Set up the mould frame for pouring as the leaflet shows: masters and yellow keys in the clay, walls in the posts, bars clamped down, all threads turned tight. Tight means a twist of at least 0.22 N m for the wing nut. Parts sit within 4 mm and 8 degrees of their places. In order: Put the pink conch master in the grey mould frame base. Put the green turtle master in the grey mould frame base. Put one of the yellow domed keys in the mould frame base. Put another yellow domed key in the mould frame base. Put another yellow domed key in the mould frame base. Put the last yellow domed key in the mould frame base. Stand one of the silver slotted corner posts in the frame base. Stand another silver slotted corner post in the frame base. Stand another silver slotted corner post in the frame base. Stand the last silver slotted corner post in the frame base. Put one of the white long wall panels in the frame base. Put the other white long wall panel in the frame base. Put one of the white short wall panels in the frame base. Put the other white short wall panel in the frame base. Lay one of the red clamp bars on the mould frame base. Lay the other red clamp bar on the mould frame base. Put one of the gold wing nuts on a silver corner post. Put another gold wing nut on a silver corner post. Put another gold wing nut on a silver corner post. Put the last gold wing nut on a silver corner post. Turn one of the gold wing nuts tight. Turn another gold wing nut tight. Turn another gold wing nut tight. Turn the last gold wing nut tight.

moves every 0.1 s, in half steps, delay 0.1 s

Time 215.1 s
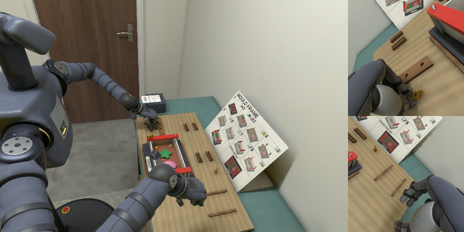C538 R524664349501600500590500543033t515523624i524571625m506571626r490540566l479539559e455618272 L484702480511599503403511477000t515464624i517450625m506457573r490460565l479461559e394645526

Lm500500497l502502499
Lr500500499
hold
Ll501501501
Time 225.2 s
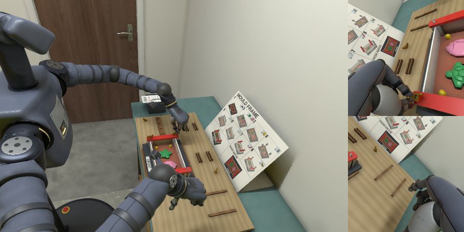C538 R524664349501600500590500543063t515493624i515599625m506544575r490540566l479539559e455618272 L518683453505600496422507562000t513464624i517451625m506457570r490460563l480464559e431640513

Rt500512500i500488500 Lt500502500i500498501l500499499
Rt500513500i500489500 Lt500503500i499496501
Rt500512500i500490500 Lt501504500i499494501l501500500
Rt500512500i500488500 Lt501506500i498486500m500500502r500500502l500499501
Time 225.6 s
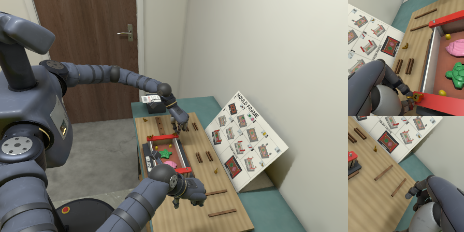C538 R524664349501600500590500543039t515509624i515581626m506544575r490540566l479539559e455618272 L518683453505600496422507562000t513467624i517450625m506457570r490460563l480464558e431640513

Rt500511500i500488500 Lt502503500i498484499m500500503l500499500
Rt500509500i500487500 Lt501499500i499490499m500500504r500500502l500498501
Rt500509500i500494500 Lt501496500i500498500r500500502l500499500
Rt500509500i500495500 Li500503501l500499500
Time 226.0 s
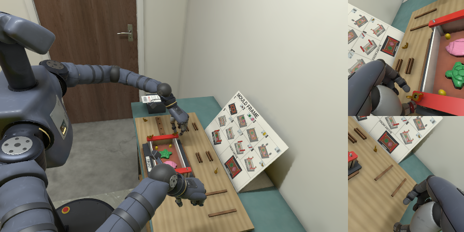C538 R524664349501600500590500543019t515521624i515567626m506544575r490540566l479539559e455618272 L518683453505600496422507562008t515470624i515436625m507457573r490460565l479462559e431640513

Rt501504499i501492498m500500499 Ll500499500
Rt500502500i500498500
Rt500503499i500496499 Lt500499500
R502502503500502500500t501511498i501492498m500500498r500500498l500500498 L500498500
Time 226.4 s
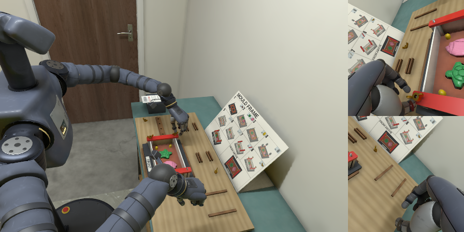C538 R524664349501600500590500543010t515527624i516562625m506544574r490540566l479539559e455618272 L518683453505600496422507562005t515468624i516439626m506457574r490460566l479461559e431640513

R510506517502508499500t500502500i500499500m500500501r499500500l501500500 L500486500t500498500e505482504
R521510534502514499500i499505501r500500501l500500501 L500472500e506476505
R534514552500522497500 L498466501501498502500t500499500e504480505
R545516569500530497500 L498462504
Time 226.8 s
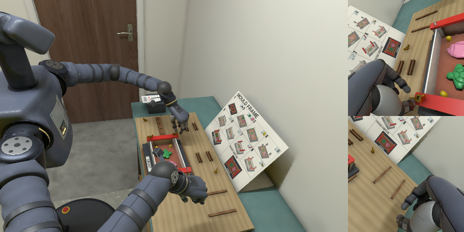C538 R527665354501600500593499536007t515531624i516561625m506544575r490540566l479539559e463619278 L518679453505600496422506562003t515466624i516439626m506457574r490460566l479461559e431637514

R553518580502534496500 L498458507500496500500t500501500
R554518585501536494500 L492454513500494500500
R554518585500536493500e573510600 L482454526501488502500
R555518586500536493500 L470456540501482502500
